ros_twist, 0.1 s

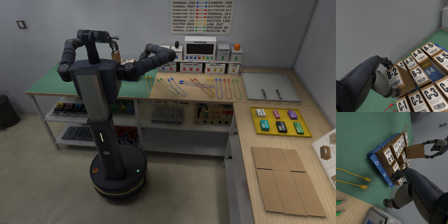R 605 -261 166, 49 -23 -84, 18 97 -16, 61, tips 15 9 125, 24 84 125, 6 85 125, -10 40 66, -22 40 59. L 706 43 240, 0 1 -100, -98 17 0, 73, tips 15 -4 125, 24 -91 125, 6 -92 125, -10 -42 56, -22 -42 51. Base. Camera -1299 -551 1091, 78 4 -62, 3 -100 -3

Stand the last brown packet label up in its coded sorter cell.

right_twist: {linear: {x: 0.000, y: 0.000, z: 0.000}, angular: {x: 0.00, y: 0.00, z: 0.00}}
right_gripper: {position: 0.061}
right_thumb: {thumb_x: 0.000, thumb_y: 0.000, thumb_z: 0.000}
right_index: {index_x: 0.000, index_y: 0.000, index_z: 0.000}
right_middle: {middle_x: 0.000, middle_y: 0.000, middle_z: 0.000}
right_ring: {ring_x: 0.000, ring_y: 0.000, ring_z: 0.000}
right_little: {little_x: 0.000, little_y: 0.000, little_z: 0.000}
left_twist: {linear: {x: 0.005, y: -0.002, z: -0.114}, angular: {x: 0.05, y: -0.04, z: -0.02}}
left_gripper: {position: 0.058}
left_thumb: {thumb_x: 0.000, thumb_y: 0.000, thumb_z: 0.000}
left_index: {index_x: 0.000, index_y: 0.000, index_z: 0.000}
left_middle: {middle_x: 0.000, middle_y: 0.000, middle_z: 0.000}
left_ring: {ring_x: 0.000, ring_y: 0.000, ring_z: 0.000}
left_little: {little_x: 0.000, little_y: 0.000, little_z: 0.000}
cmd_vel: {linear: {x: 0.000, y: 0.000}, angular: {z: 0.00}}
